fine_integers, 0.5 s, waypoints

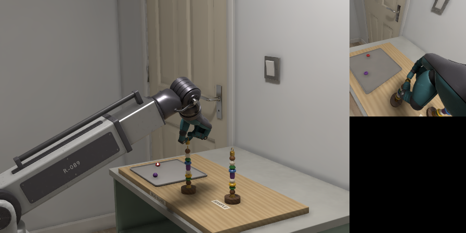R 646 117 181, -14 31 -94, 91 41 0, 0, tips 18 35 104, 19 58 104, 7 33 77, -8 30 70, -17 31 62. Base. Camera -90 -1268 615, 44 87 -22, 89 -45 -3
64576,11741,18103,-15334,-23864,-2772,0,1772,3529,10428,1894,5758,10397,689,3333,7708,-811,2964,7012,-1713,3115,6191,0,0,0

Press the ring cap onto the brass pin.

64589,11870,17796,-15335,-23867,-2766,38,1791,3695,10305,2005,5442,10257,685,3340,7683,-826,2927,6889,-1662,3146,6252,-8,0,1
